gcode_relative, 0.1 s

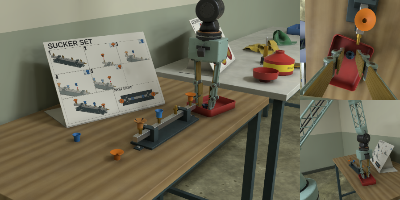R 139 -565 887, 0 0 -100, -1 -100 0, 36. Base. Camera 1420 41 1370, -79 -52 -32, -56 83 1

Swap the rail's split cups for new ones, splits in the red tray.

G91 G1 X0.0 Y0.1 Z12.0
